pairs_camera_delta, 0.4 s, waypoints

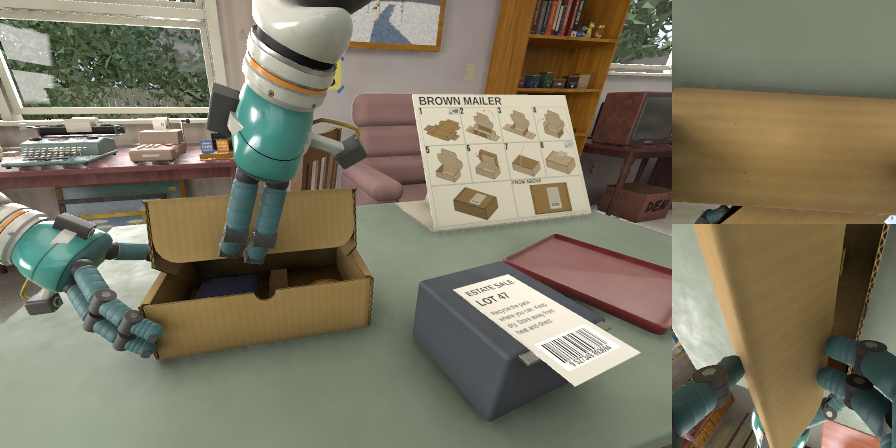R -99 -2 302, -42 65 64, 18 75 -64, 50, tips 0 -35 145, 12 35 147, -12 30 146. L -198 82 354, 83 44 35, -19 -37 91, 126, tips 0 83 140, 12 -81 142, -12 -83 140. Base. Camera 249, 0 -92 -39

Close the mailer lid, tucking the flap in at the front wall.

R: position x=+0 y=+11 z=+0 rotation rx=-1.3 ry=+0.4 rz=-0.7 grip=-18 thumb thumb_x=+0 thumb_y=+5 thumb_z=+0 index index_x=+0 index_y=-5 index_z=+0 middle middle_x=+0 middle_y=+0 middle_z=+0 | L: position x=-1 y=+0 z=+1 rotation rx=+0.0 ry=-0.3 rz=+0.3 thumb thumb_x=+0 thumb_y=-13 thumb_z=+5 index index_x=+0 index_y=+10 index_z=+3 middle middle_x=+0 middle_y=+12 middle_z=+5 | base forward=+0 left=+1 turn_left=+0.0
